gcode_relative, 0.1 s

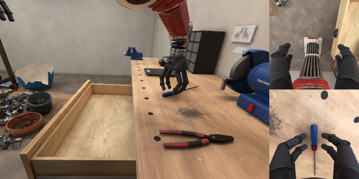R 446 -748 914, 1 -1 -100, 85 52 0, 41, tips 18 -29 147, 18 29 147, -18 29 147, -18 -29 147. L 471 -23 1166, 0 0 -100, 0 -100 0, 126, tips 18 74 147, 18 -74 147, -18 -74 147, -18 74 147. Camera -104 -551 1130, 92 -5 -38, -4 -100 5

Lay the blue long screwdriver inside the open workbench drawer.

T1 G91 G1 X-0.6 Y0.8 Z-6.0 A0.4 B0.3 C0.0 S31.5
T1 M100 (thumb) 0.0 1.5 0.0
T1 M100 (index) 0.0 -1.4 0.0
T1 M100 (middle) 0.0 -1.4 0.0
T1 M100 (ring) 0.0 1.4 0.0
